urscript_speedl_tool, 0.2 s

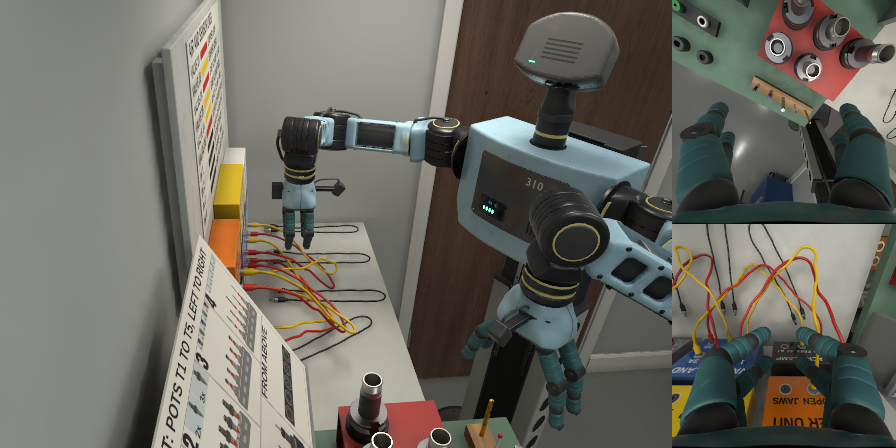R -53 542 889, -3 100 -1, 16 0 -99, 25, tips 19 -21 131, 19 20 131, -19 21 131, -19 -21 131. L 257 471 459, 0 100 0, -60 0 80, 112, tips 19 66 131, 19 -66 131, -19 -66 131, -19 66 131. Base. Camera 1646, 3 49 87, 100 -5 0

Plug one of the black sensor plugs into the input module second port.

speedl(in_tool([0.032, -0.266, 0.073, 0.02, 0.02, 0.03]), a=5) # right
rq_move(196) # right
set_thumb([0.000, 0.000, 0.000]) # right
set_index([0.000, 0.000, 0.000]) # right
set_middle([0.000, 0.000, 0.000]) # right
set_ring([0.000, 0.000, 0.000]) # right
speedl(in_tool([0.000, 0.000, 0.000, 0.00, 0.00, 0.00]), a=5) # left
rq_move(0) # left
set_thumb([0.000, 0.000, 0.000]) # left
set_index([0.000, 0.000, 0.000]) # left
set_middle([0.000, 0.000, 0.000]) # left
set_ring([0.000, 0.000, 0.000]) # left
set_base([0.000, 0.000, 0.00])
